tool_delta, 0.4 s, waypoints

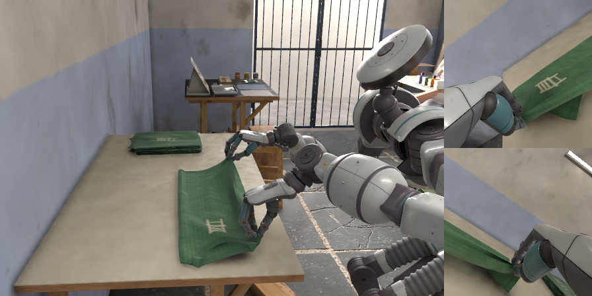R 40 577 1658, -69 72 -6, -72 -70 -5, 0, tips 20 46 153, 30 64 155, 6 65 154. L 95 582 1050, -16 99 -1, 98 16 8, 0, tips 21 -43 154, 30 -62 155, 6 -63 154. Base. Camera 658, 0 31 95, 100 -1 0

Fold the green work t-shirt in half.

R500479502508500500500t505532487i498477489m501490495 L500514513496500500501t504465486i498522490m501510495
